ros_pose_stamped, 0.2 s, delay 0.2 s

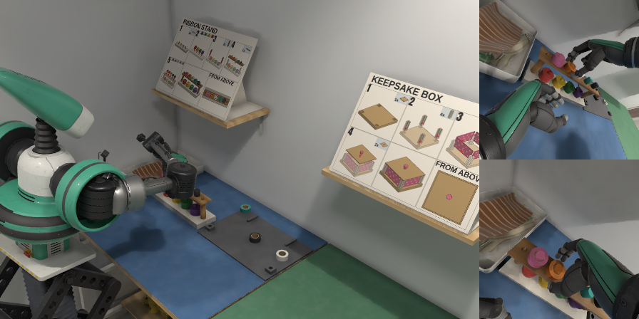R 589 63 126, 0 3 -100, 100 -7 0, 52, tips 15 13 124, 24 80 125, 6 80 125, -10 40 66, -22 39 60. L 460 106 90, -6 -97 -24, -96 -1 26, 22, tips 15 -28 124, 21 -66 126, 4 -66 125, -13 -66 122, -27 -68 109. Base. Camera -641 -1279 1165, 68 56 -47, 64 -77 1
right_pose: {position: {x: 0.5890, y: 0.0630, z: 0.1255}, orientation: {x: -0.731, y: -0.682, z: -0.013, w: 0.011}}
right_gripper: {position: 0.0519}
right_thumb: {thumb_x: 0.0150, thumb_y: 0.0130, thumb_z: 0.1245}
right_index: {index_x: 0.0239, index_y: 0.0797, index_z: 0.1253}
right_middle: {middle_x: 0.0062, middle_y: 0.0801, middle_z: 0.1251}
right_ring: {ring_x: -0.0097, ring_y: 0.0398, ring_z: 0.0661}
right_little: {little_x: -0.0215, little_y: 0.0389, little_z: 0.0595}
left_pose: {position: {x: 0.4600, y: 0.1062, z: 0.0899}, orientation: {x: 0.614, y: -0.495, z: 0.356, w: 0.502}}
left_gripper: {position: 0.0221}
left_thumb: {thumb_x: 0.0150, thumb_y: -0.0284, thumb_z: 0.1239}
left_index: {index_x: 0.0210, index_y: -0.0655, index_z: 0.1258}
left_middle: {middle_x: 0.0040, middle_y: -0.0656, middle_z: 0.1250}
left_ring: {ring_x: -0.0127, ring_y: -0.0660, ring_z: 0.1217}
left_little: {little_x: -0.0273, little_y: -0.0679, little_z: 0.1092}
base: {forward: 0.0000, left: 0.0000, turn_left: 0.000}

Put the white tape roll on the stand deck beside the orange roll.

right_pose: {position: {x: 0.5864, y: 0.0423, z: 0.1575}, orientation: {x: -0.731, y: -0.682, z: -0.008, w: 0.011}}
right_gripper: {position: 0.0560}
right_thumb: {thumb_x: 0.0150, thumb_y: 0.0110, thumb_z: 0.1245}
right_index: {index_x: 0.0239, index_y: 0.0827, index_z: 0.1253}
right_middle: {middle_x: 0.0063, middle_y: 0.0821, middle_z: 0.1251}
right_ring: {ring_x: -0.0097, ring_y: 0.0397, ring_z: 0.0661}
right_little: {little_x: -0.0214, little_y: 0.0389, little_z: 0.0597}
left_pose: {position: {x: 0.4600, y: 0.1061, z: 0.0900}, orientation: {x: 0.614, y: -0.495, z: 0.356, w: 0.502}}
left_gripper: {position: 0.0223}
left_index: {index_x: 0.0212, index_y: -0.0653, index_z: 0.1252}
left_middle: {middle_x: 0.0039, middle_y: -0.0664, middle_z: 0.1254}
left_little: {little_x: -0.0272, little_y: -0.0681, little_z: 0.1093}
